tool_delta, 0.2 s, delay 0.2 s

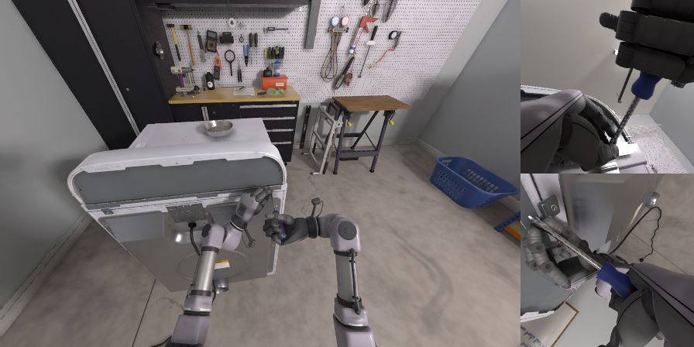R 6 449 317, -87 -49 0, -49 87 7, 19, tips 3 9 123, 22 42 68, 5 43 69, -11 38 64, -27 36 51. L 34 482 454, 71 4 70, -2 100 -3, 7, tips 16 -37 124, 22 -62 125, 5 -56 126, -11 -37 59, -27 -36 54. Base. Head 0 40. Camera 1385, 0 64 76, 100 0 0

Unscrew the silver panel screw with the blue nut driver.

R505516499469495494498t500500500i500499490m500497487r500500489l499503507 L498498502500500500493t501495499i500499500m500500499r501501501l500501501 B500500500
